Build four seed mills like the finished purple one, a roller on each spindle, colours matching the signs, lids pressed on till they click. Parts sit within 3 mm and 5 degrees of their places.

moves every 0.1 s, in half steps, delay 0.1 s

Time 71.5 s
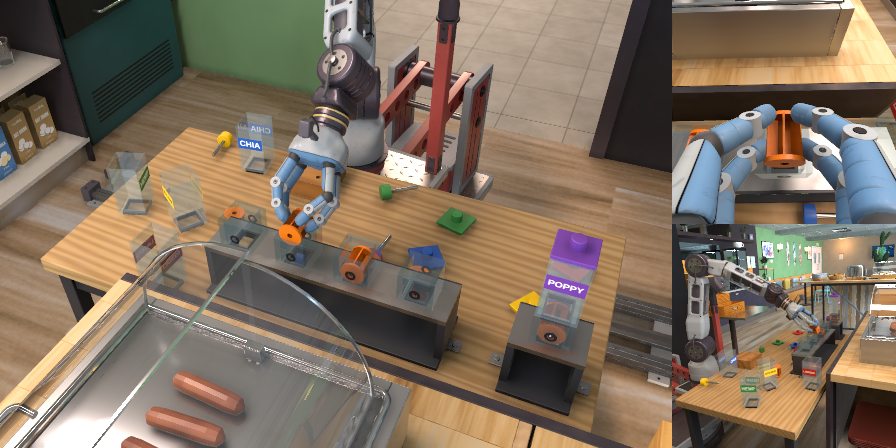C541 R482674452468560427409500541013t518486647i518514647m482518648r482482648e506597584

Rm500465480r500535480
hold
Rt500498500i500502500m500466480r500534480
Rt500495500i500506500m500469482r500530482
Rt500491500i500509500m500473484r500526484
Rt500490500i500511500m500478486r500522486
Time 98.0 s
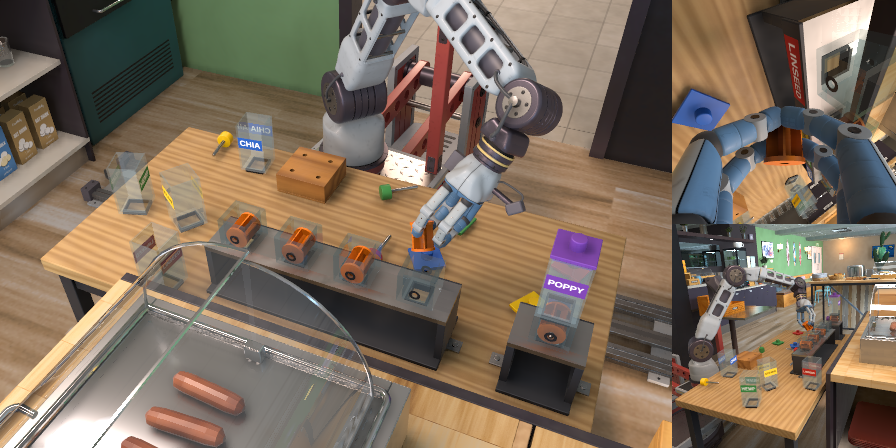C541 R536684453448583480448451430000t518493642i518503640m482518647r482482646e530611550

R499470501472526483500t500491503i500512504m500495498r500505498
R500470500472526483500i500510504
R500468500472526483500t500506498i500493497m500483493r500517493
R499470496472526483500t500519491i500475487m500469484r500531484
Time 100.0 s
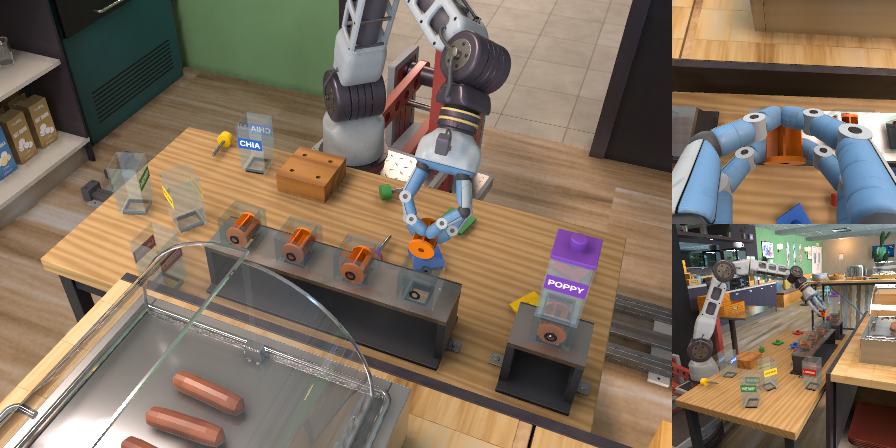C541 R530666433473578444408496538000t518492641i518504640m482518647r482482646e520605558

R499516490t500491503m500495498
R500510500t500504498i500494497m500481492r500519492
R500504500t500520490i500474484m500466481r500534482
Rt500527485i500464475m500457472r500543472
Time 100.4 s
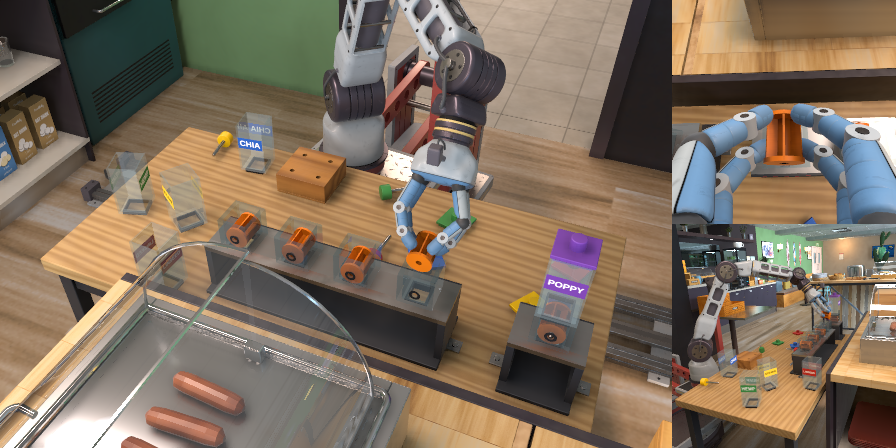C541 R529668429474577442409500541012t518485644i518513645m482518647r482482647e520606556

Rt500519489i500475482
Rt500512494i500484490m500463479r500537479
Rt500505497i500492496m500472486r500529486
Rt500498500i500501501m500481492r500520492
Rt500492503i500510505m500491497r500509497
Rt500490504i500514506m500495498r500505498
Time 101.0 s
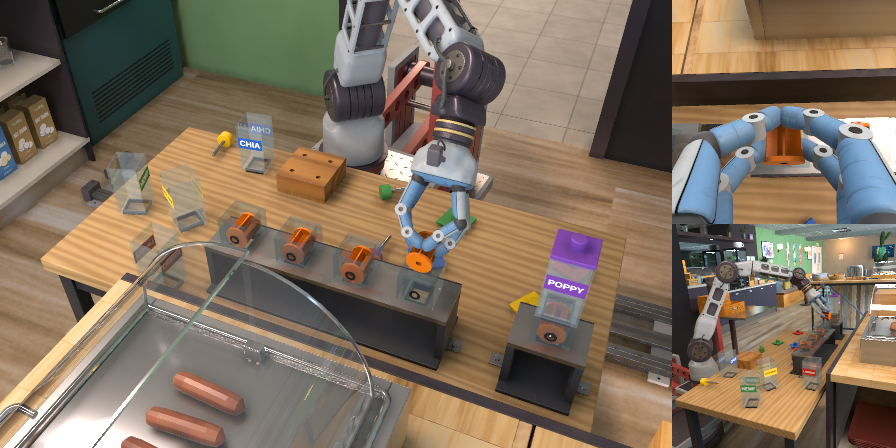C541 R529668429474577442409500541000t518492641i518504640m482518647r482482647e520606556

Rt500498501i500503501m500486495r500514495
Rt500515493i500481489m500470485r500530485
Rt500527485i500464476m500457472r500543473
Rt500522488i500471480r500544472
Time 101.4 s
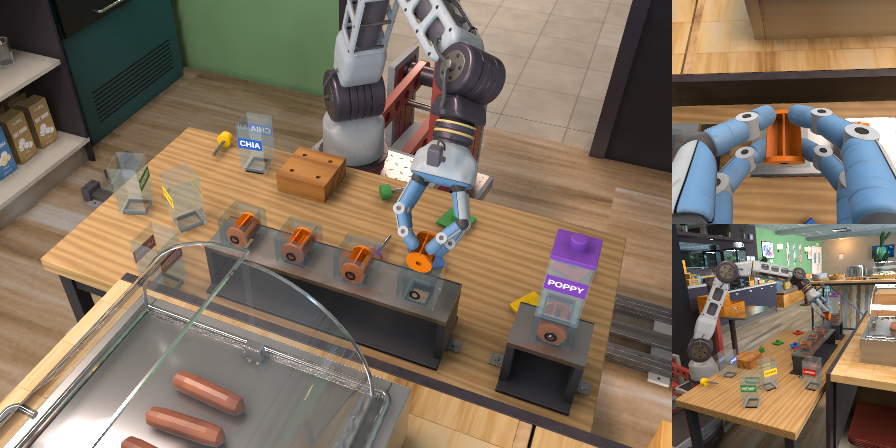C541 R529668429474577442409500541002t518489642i518507642m482518647r482482647e520606556

Rt500512494i500483490m500463479r500537479
Rt500506497i500492496m500471486r500529486
Rt500499500i500500501m500480492r500520492
Rt500492503i500510505m500490497r500510497
R499506501499500501500t500490503i500513505m500495498r500505498
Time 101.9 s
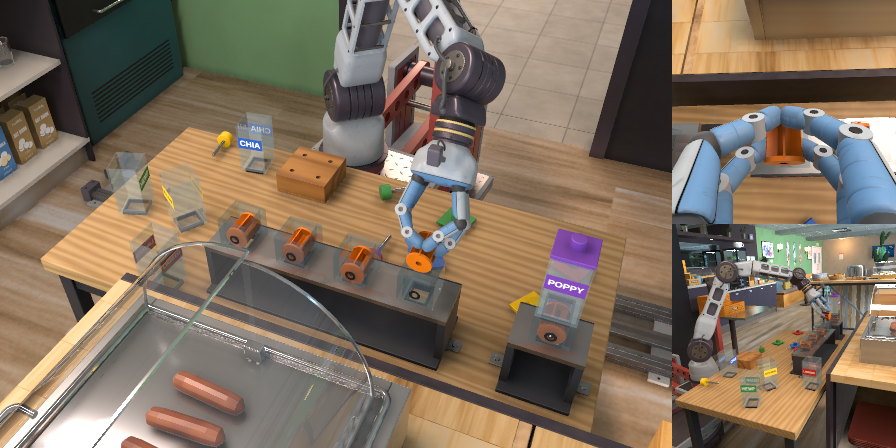C541 R529668429474577442409500541000t518491642i518504641m482518647r482482647e520606556

R500514503496498501500t500496502i500506503m500490497r500510497
R500516503t500511495i500485492m500475488r500525488
R500512500t500524488i500468480m500461477r500539477
R497508497t500524487i500468478m500457472r500543472
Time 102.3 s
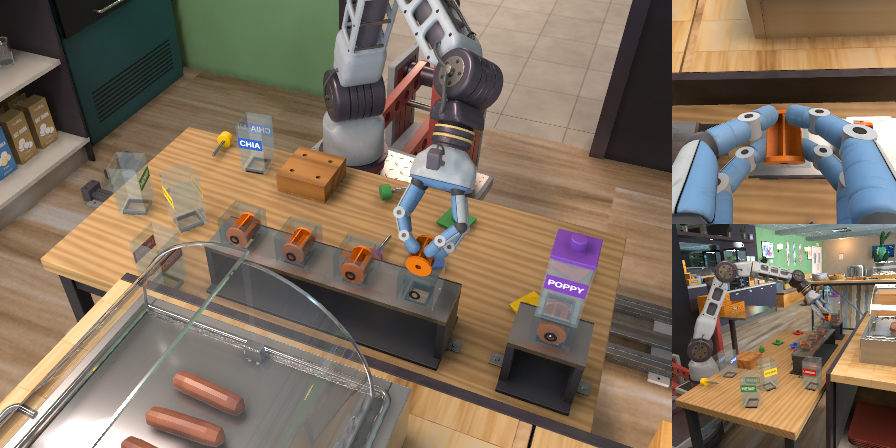C541 R529670430474576440408500540000t518491642i518505641m482518647r482482647e519606557

R497506494499502501500t500516491i500479486m500459475r500541475
R499506499493502504500t500509495i500487493m500467482r500533483
R503508506486500505500t500502498i500496498m500476489r500524489
R503510509483500508500t500495501i500505502m500485494r500515494
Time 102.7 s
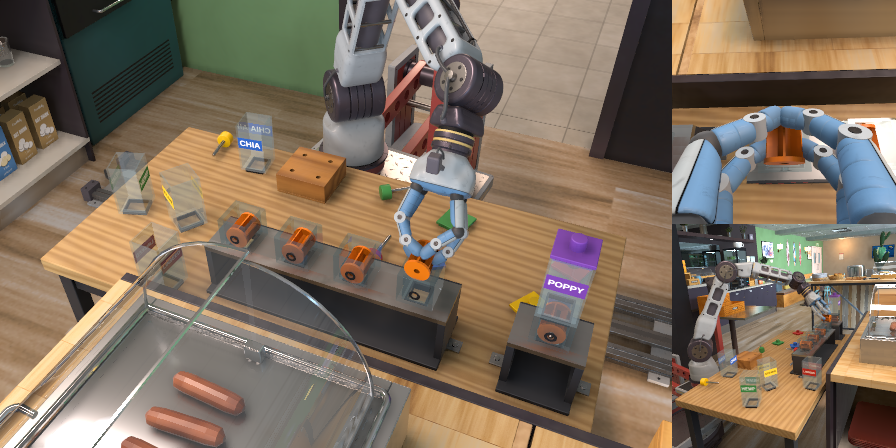C541 R529672429472574438409500541000t518493641i518503640m482518647r482482647e520606556

R504514507483500508500t500489503i500514505m500495498r500505498
R504512504489500505500i500513505
Rt500504499i500496498m500481492r500518492
Rt500520491i500474486m500466482r500534482
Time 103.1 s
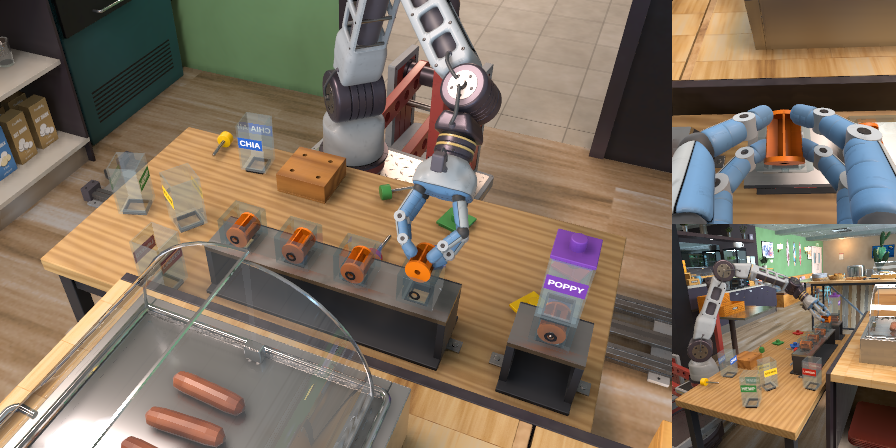C541 R530674430469566431409500541016t518483644i518515644m482518647r482482647e520605559

Rt500528485i500464476m500457471r500543472
Rt500519489i500474483
Rt500512493i500483490m500463478r500537479
Rt500505497i500492496m500471486r500529486
Rt500499500i500501501m500480492r500520492
Rt500492503i500510505m500490497r500510497
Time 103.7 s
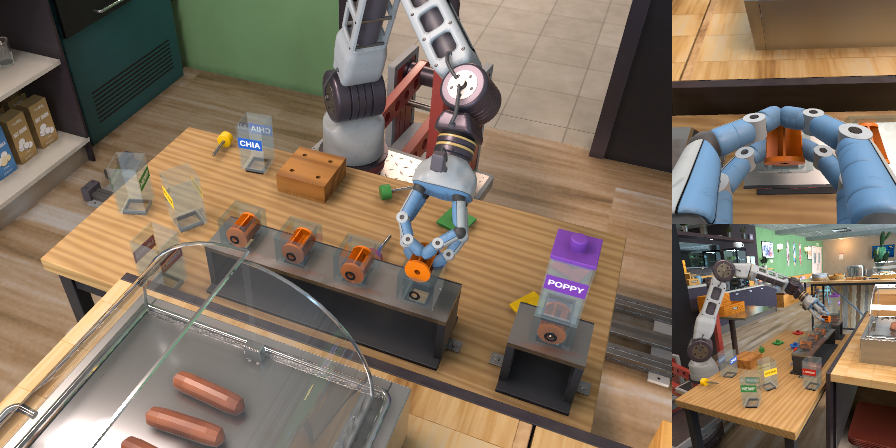C541 R530674430469566431409500541000t518493641i518503640m482518647r482482646e520605560

Rt500490504i500514506m500495499r500505499
Rt500498501i500503501m500486495r500514495
Rt500514493i500481489m500470485r500530485
Rt500527485i500465476m500457472r500543472
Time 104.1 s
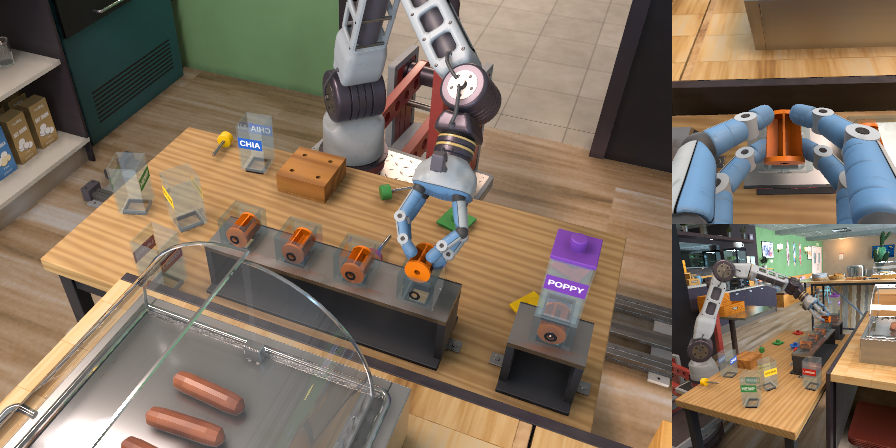C541 R530674430469566432409500541013t518484644i518513644m482518647r482482647e520605560

Ri500471480m500457471
Rt500514492i500480488m500460475r500540476
Rt500508496i500489494m500468483r500532483
Rt500501500i500498500m500477490r500523490
Rt500494502i500507504m500487495r500513495
Rt500489504i500514506m500495498r500505498
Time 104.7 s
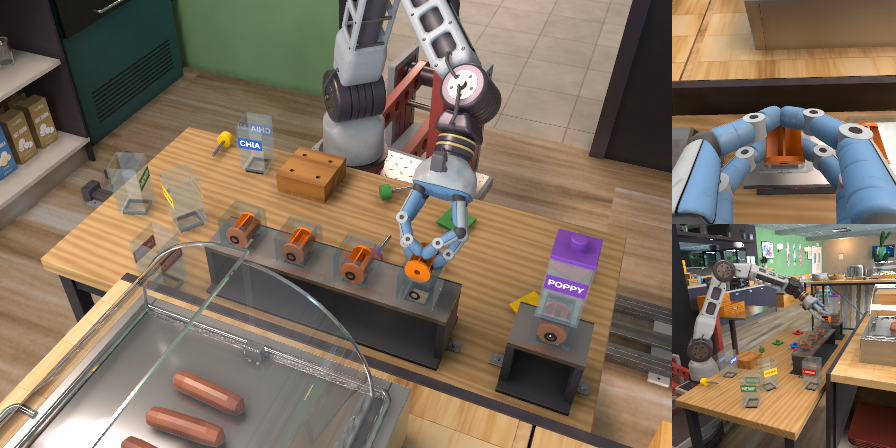C541 R530674430469566432409500541000t518492641i518503640m482518647r482482647e520605560

Rt500491503i500512505
Rt500506497i500492496m500479491r500521491
Rt500522489i500472483m500465480r500535480
Rt500527485i500465476m500457472r500543472
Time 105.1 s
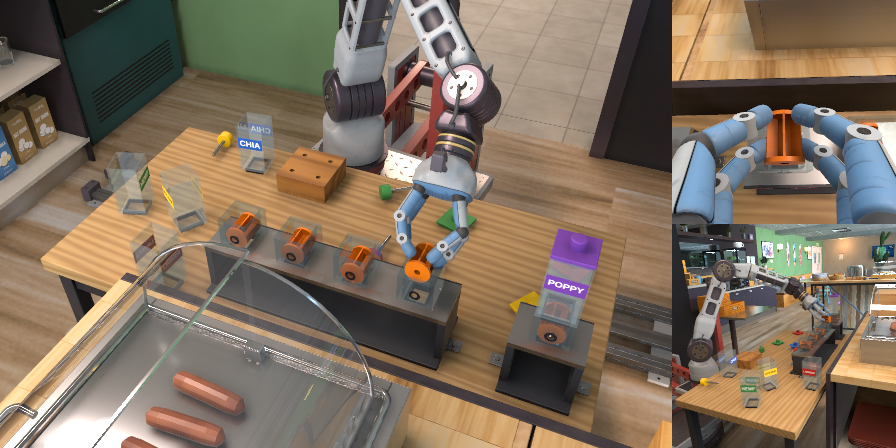C541 R530674430469566432409500541004t518488642i518508642m482518647r482482647e520605560

Rt500518490i500476483
Rt500511494i500484491m500464479r500536480
Rt500504498i500493497m500472486r500528487
Rt500497501i500502501m500481492r500519492
Rt500491503i500511505m500492497r500509497
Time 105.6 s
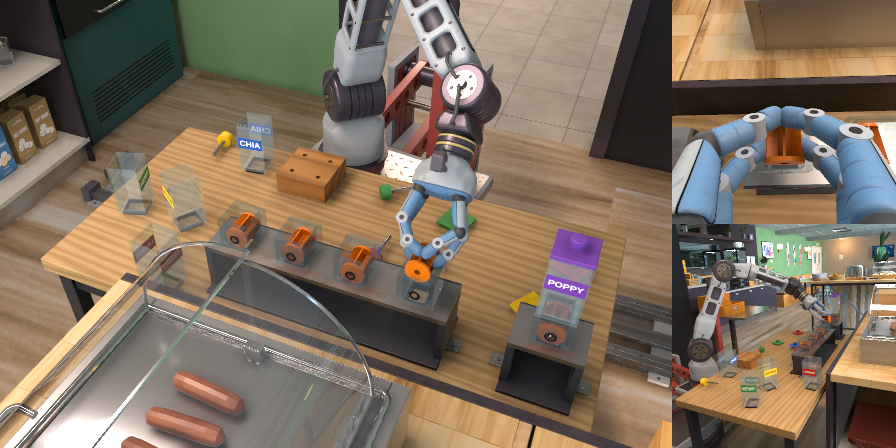C541 R530674430469566432409500541000t518492641i518504640m482518647r482482647e520605560

Rt500490503i500513505m500495498r500505498
Rt500498501i500502501m500486495r500514495
Rt500515493i500480489m500470485r500530485
Rt500527486i500465477m500457473r500543473
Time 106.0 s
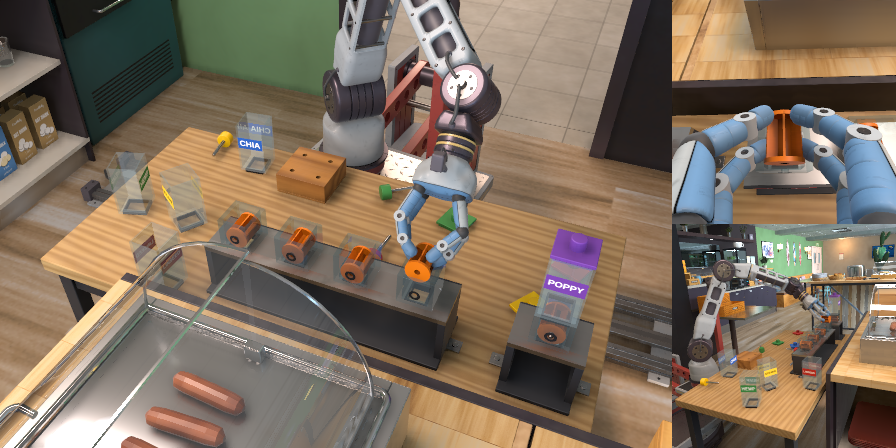C541 R530674430469566432409500541010t518486643i518511643m482518647r482482647e520605560

Ri500471481m500457472r500543472
Rt500515492i500480488m500460476r500540476
Rt500508496i500488494m500468483r500532483
Rt500501499i500497499m500477489r500523490
Rt500495502i500506503m500486495r500514495
Rt500489504i500514506m500495499r500505499
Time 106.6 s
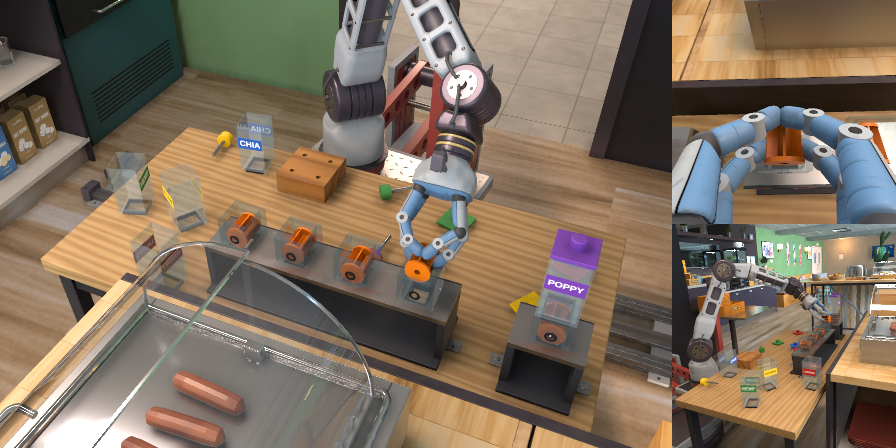C541 R530674430469566432409500541000t518491642i518504640m482518647r482482647e520605560

Rt500491503i500513505m500495498r500505498
Rt500506497i500493496m500479491r500521491
Rt500522489i500471483m500464480r500536480
Rt500527485i500464476m500457471r500543472
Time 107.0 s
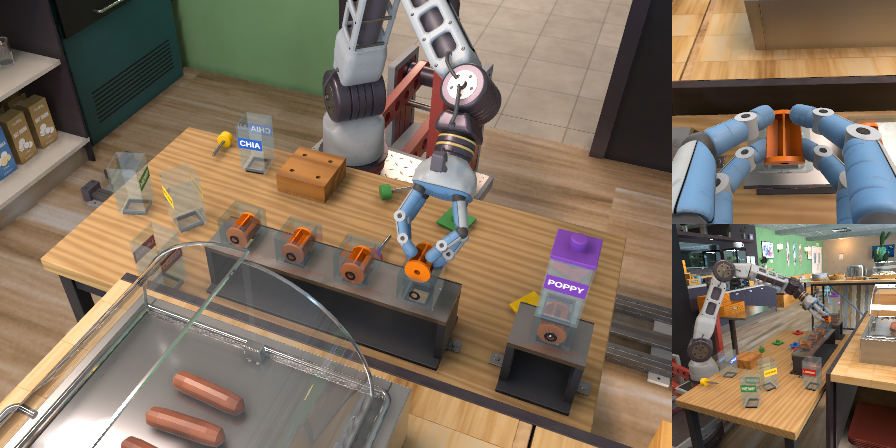C541 R530674430469566432409500541004t518489642i518508642m482518647r482482647e520605560

Rt500518490i500476484
Rt500511494i500485491m500464479r500536480
Rt500504497i500493496m500472486r500528486
Rt500498500i500502501m500481492r500519492
Rt500491503i500511505m500491497r500508497
Rt500490504i500514506m500495498r500505498
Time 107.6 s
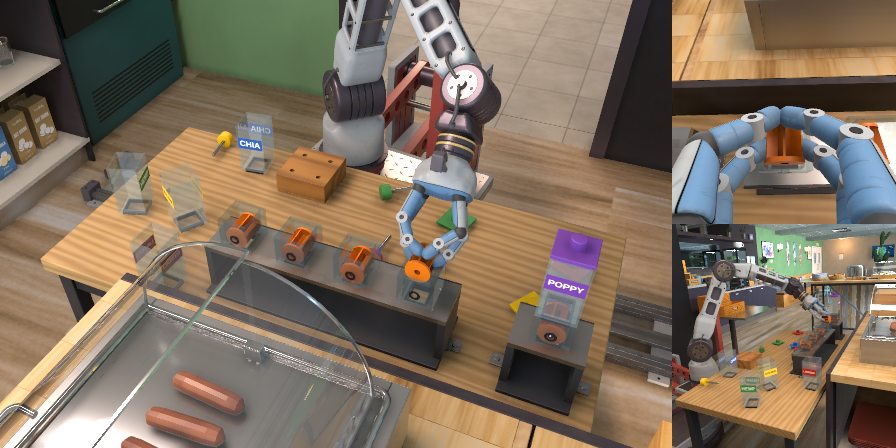C541 R530674430469566432409500541000t518491641i518504640m482518647r482482647e520605560

Rt500499501i500502501m500486494r500514495
Rt500515493i500480489m500470485r500530485
Rt500527485i500464476m500457472r500543472
Rt500521488i500471481
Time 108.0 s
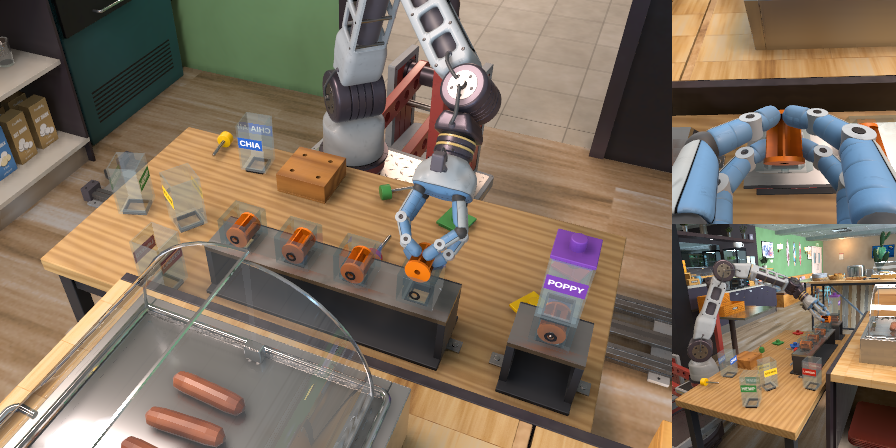C541 R530674430469566432409500541000t518492641i518504640m482518647r482482647e520605560

Rt500515492i500480488m500460476r500540476
Rt500508496i500489494m500468483r500532483
Rt500501499i500497499m500477490r500523490
Rt500495502i500506503m500486495r500514495
Rt500489504i500514506m500495498r500505498
Rt500491503
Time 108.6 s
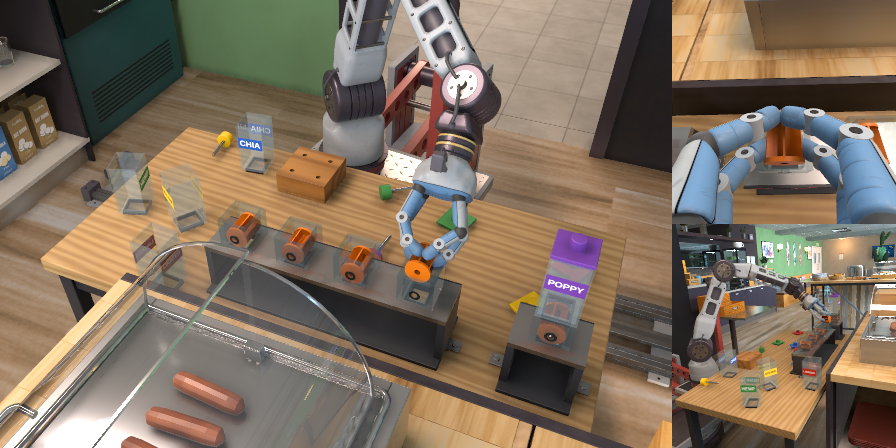C541 R530674430469566432409500541000t518489642i518506641m482518647r482482647e520605560

Rt500507497i500492496m500478490r500522491
Rt500523488i500471482m500463479r500537479
Rt500527485i500465476m500457472r500544472
Rt500517490i500476483
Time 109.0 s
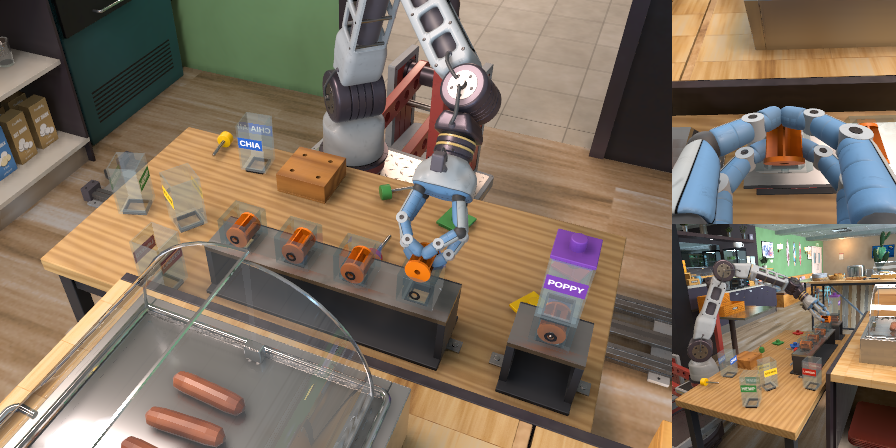C541 R530674430469566432409500541000t518493640i518503639m482518647r482482646e520605560

Rt500510495i500484491m500464480r500536480
Rt500505497i500491495m500470485r500530485
Rt500500499i500497499m500476489r500524489
Rt500485503i500515504m500494496r500506496
Rt500472505i500532507m500512500r500488500
Rt500472505i500533507m500517500r500484500
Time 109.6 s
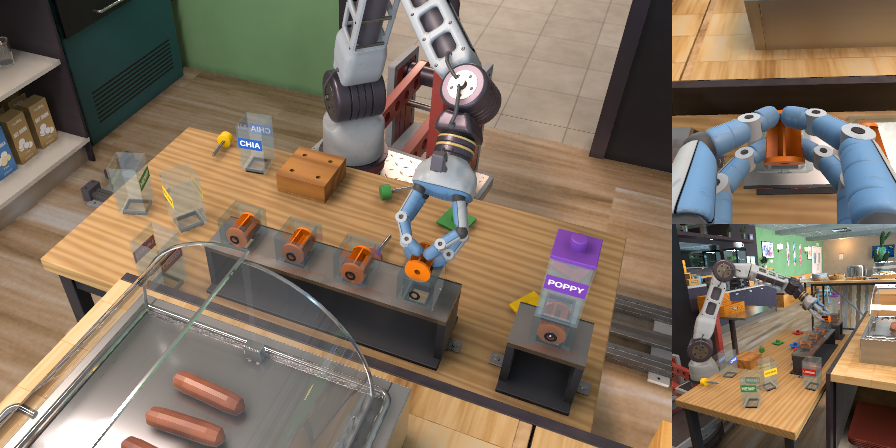C541 R530674430469566432409500541010t518484643i518510642m482518646r482481646e520605560

Rt500484502m500518501r500482501
Ri500509501m500510501r500491501
Rt500500501i500502500m500503500r500497500
Rt500501500
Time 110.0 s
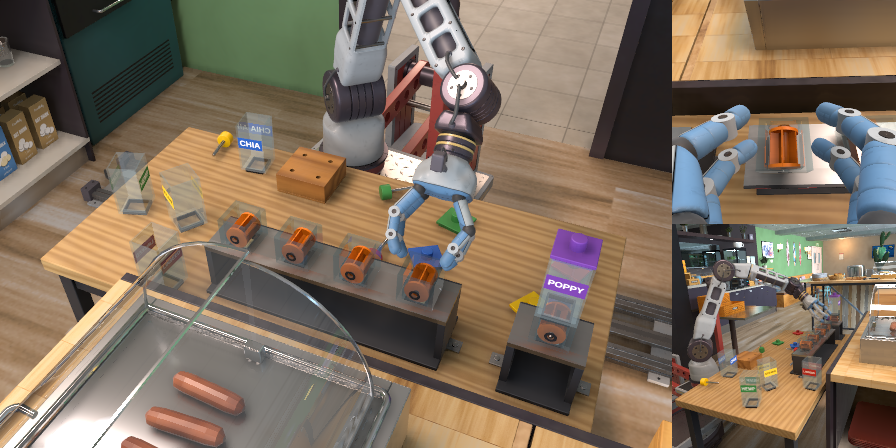C541 R530673430469566432409500541057t518464646i518536647m482534647r482465646e520605560

Ri500499500
Rt500501500
Rt500501500i500499499
Ri500499499
hold
R500494500t500501500i500499500
R501472501
R499456504t500500501m500499500
R496462510t500504499i500494499m500494499r500506499
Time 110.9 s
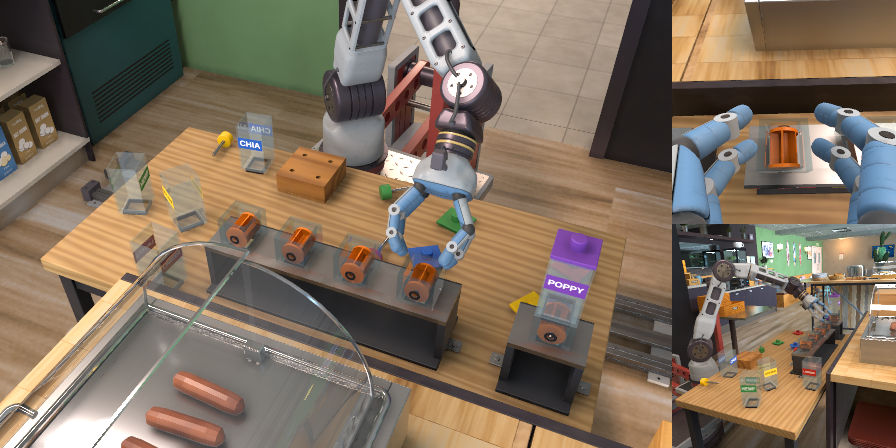C541 R530672430469566432409500541055t518465646i518535646m482534647r482465646e520604560

R488484522503500497500t500502500i500498500m500498500r500502500
R480510542509502494500t500504499i500494499m500494499r500506499
R469524560516502490500t500499501i500501501m500501501r500499501
R465534570526504486500t500501500i500499500m500499500r500501500
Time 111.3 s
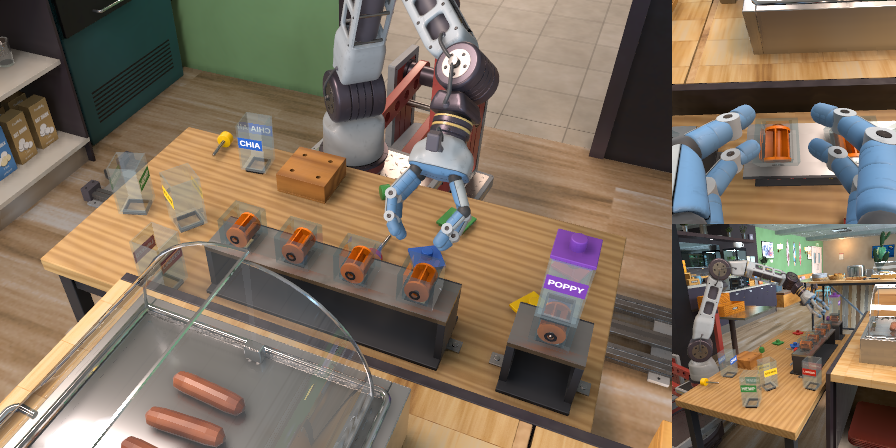C541 R527667435470568433409501541048t518468646i518531646m482531646r482469646e518602565

R462536573531506483500t500507499i500491498m500491498r500509498
R461538574534508481500t500502500i500499500m500501500r500500501
R462538576534508481500i500502501r500498501
R464538574534508481500m500505501
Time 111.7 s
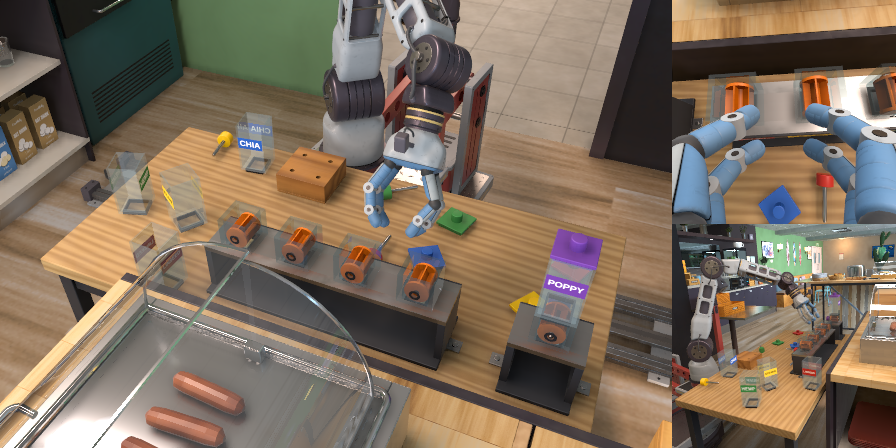C541 R520675450476582449411502545039t518472646i518526645m482526645r482474645e514600572

R465544567536508482500
R468556559536508482500
R474572545534508484500
R484584527530506488500
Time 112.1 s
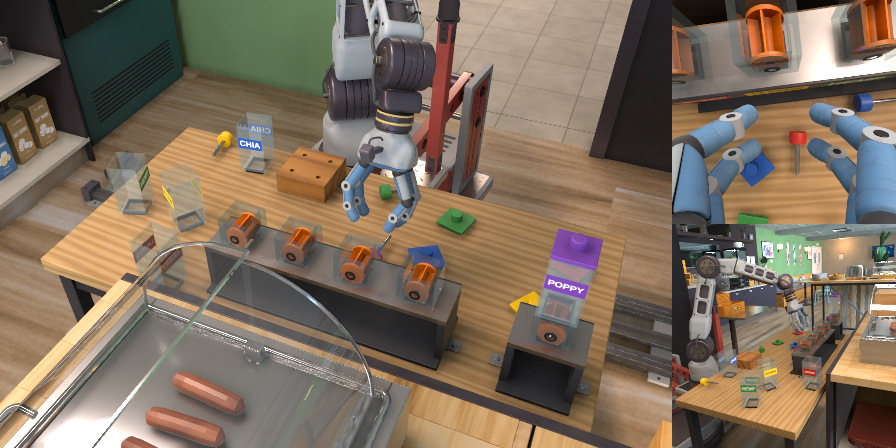C541 R513684464486595471414503550046t518470646i518531647m482530646r482470647e510599573

R493586510523506492500
R499570501513504496500
R500546500
R500522500
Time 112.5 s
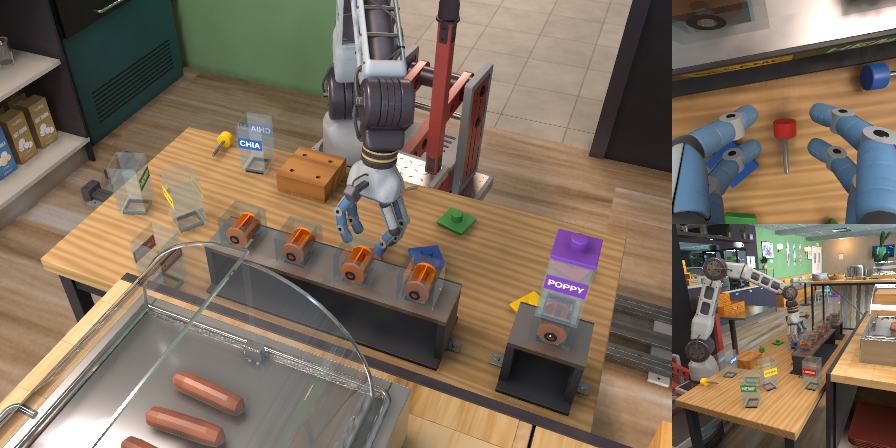C541 R511701468491599487416500554046t518470646i518531647m482530646r482469647e510602564

hold
hold
hold
R499516499501498499500i500499500r500501500
R499534496t500504499i500493498m500494499r500507498
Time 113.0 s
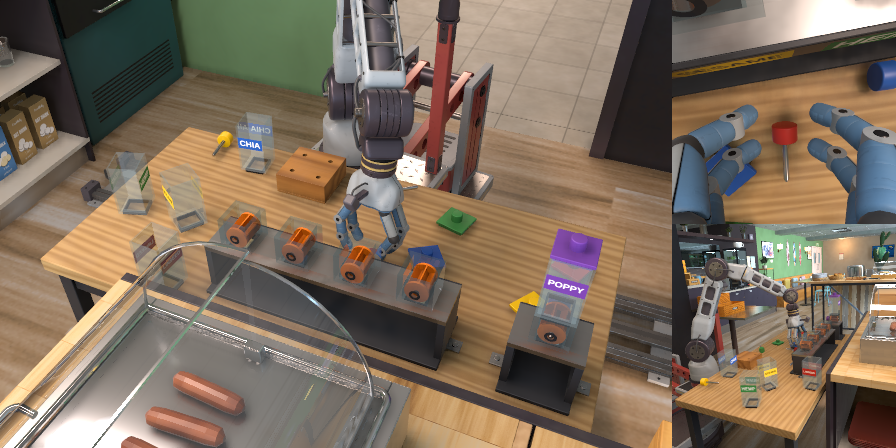C541 R511703468491599487416500554046t518470646i518531647m482530646r482469647e510602563

R497544497501498499500t500501500i500498500m500499500r500502500
R499538499t500503499i500495499m500495499r500505499
R499528499t500513497i500482495m500482495r500518495
R500518500t500502501i500498501m500498501r500502501
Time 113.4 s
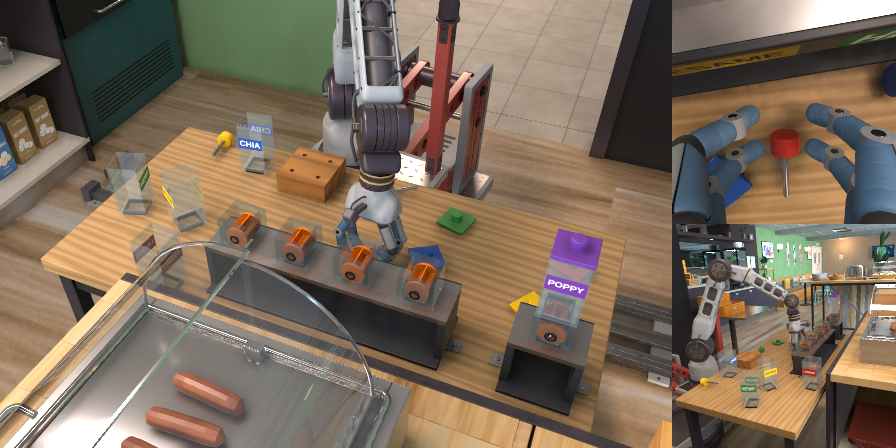C541 R511711468492599488415500553040t518472646i518527646m482528646r482473646e510604559

R500508500t500502502i500499502m500503502r500497502
Rt500501502i500502503
Rt500505500
Rt500513496i500482494m500480494r500520494
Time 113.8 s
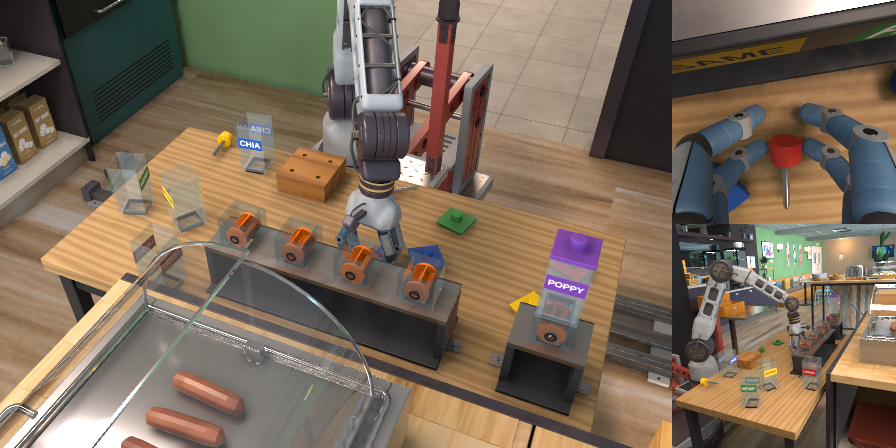C541 R511713468492599488415500553028t518477647i518521647m482525647r482476647e510604558

Rt500501500i500499500m500498500r500502500
Rt500499500i500499500m500499500r500501500
Rt500495501i500507502m500497500r500503500
R500498500t500498501i500504501m500495500
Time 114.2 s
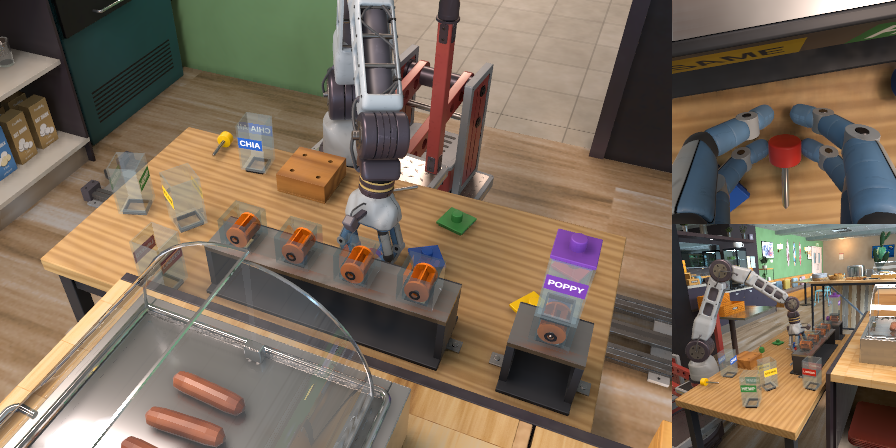C541 R511713468492599488415500553017t518483646i518515646m482523647r482478647e510604558

R500494500m500494500r500505500
R500490500m500494500
R500484500m500493499r500506499
R500482500
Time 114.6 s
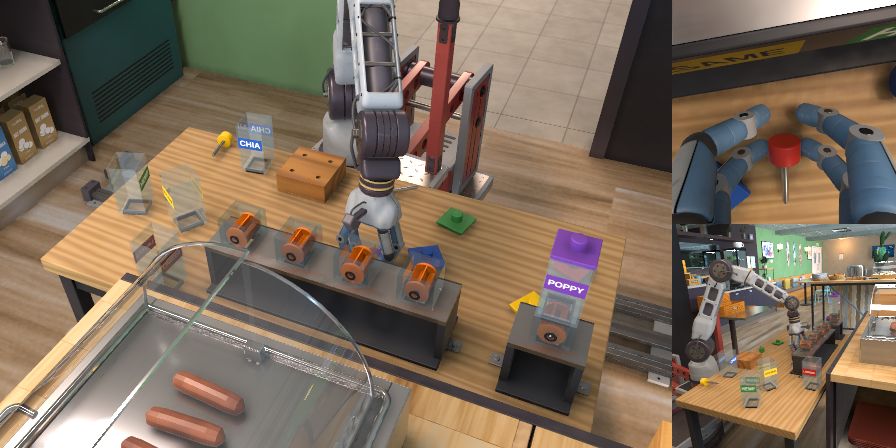C541 R511712468492599488415500553022t518481647i518519647m482522648r482478648e510604559

R500480500m500493498r500507498
R500480500m500493498r500508498
Rm500492498r500509498
Rm500492497r500509497
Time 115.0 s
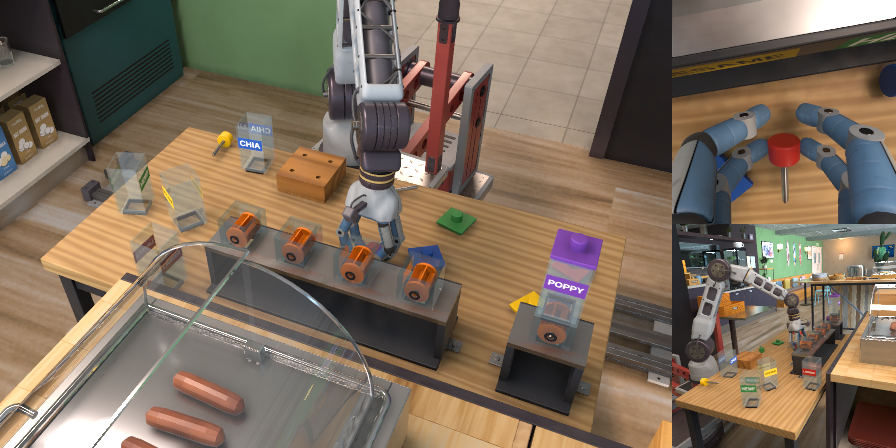C541 R511708468492599488415500553022t518481647i518519647m482521648r482478648e510604560

R500500500m500491497r500510497
hold
Rr500510497
R504494499500498500500m500490497r500511496
R514484497501492501500
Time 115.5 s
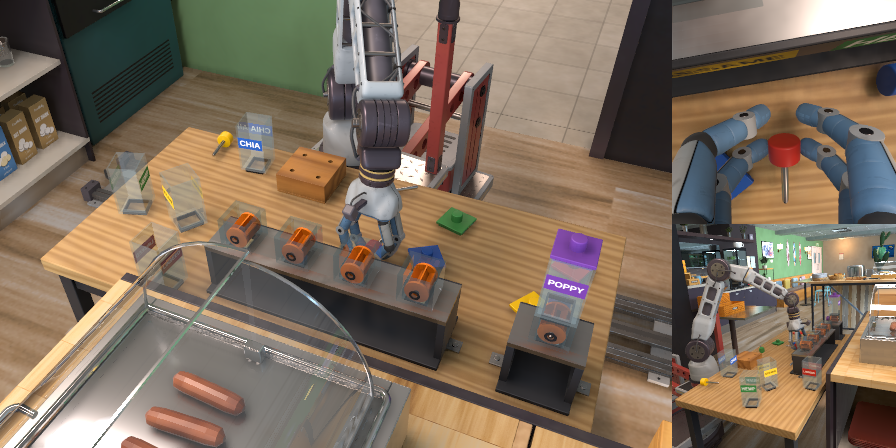C541 R511708468492599488415500553022t518481647i518519647m482521647r482478648e510603561

R523478497504480501500m500489496r500512496
R524480499504468501500r500512496
R521484499506462503500
R517488497506460503500m500488496r500513496
